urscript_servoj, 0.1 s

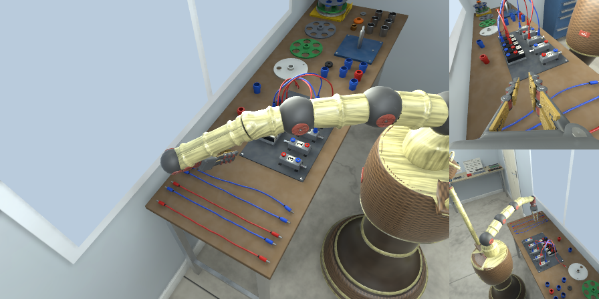R joints -20 74 4 37 -31 107 -30, 706 101 1006, -41 -68 -60, -82 57 -9, 23. Torso joints 327. Base. Camera 379 822 2012, 27 -57 -78, -95 -30 -11
servoj([-0.3516, 1.2943, 0.0757, 0.6524, -0.5497, 1.8635, -0.5198])
rq_move(211)
set_torso([0.327])
set_base([0.000, 0.000, 0.0000])

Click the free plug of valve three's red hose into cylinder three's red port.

servoj([-0.2524, 1.1923, 0.1085, 0.7274, -0.4450, 1.8153, -0.4567])
set_base([0.000, 0.000, 0.0001])
